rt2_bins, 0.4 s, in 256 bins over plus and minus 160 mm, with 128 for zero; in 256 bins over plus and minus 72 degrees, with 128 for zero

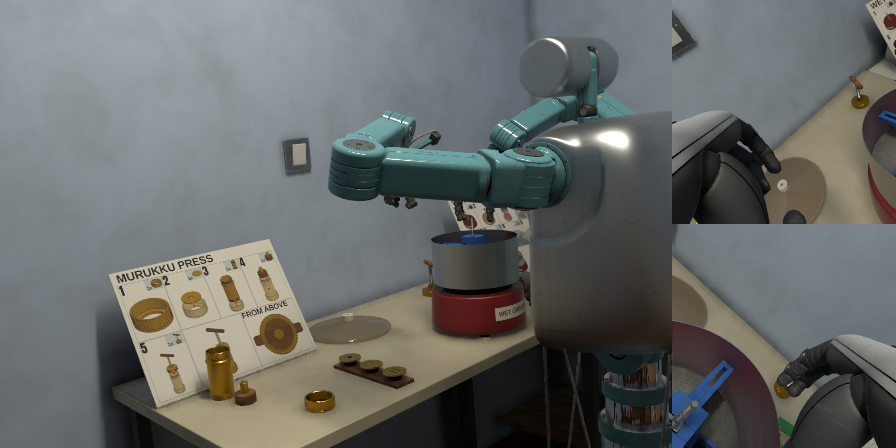R 460 -113 266, 0 0 -100, 100 -2 0, 75, tips 15 2 125, 24 92 126, 7 92 126. L 449 161 326, -7 -25 -97, -97 25 0, 25, tips 16 -19 106, 16 -75 108, 6 -43 74. Base. Camera -634 1283 528, 76 -64 -14, -65 -75 -10

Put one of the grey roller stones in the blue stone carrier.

0 144 60 112 128 128 124 54 128 128 128 128 128 128 128 128 128 128 128 128 128 128 128 189 128 128 128 128 128 128 128 128 128 128 128 128
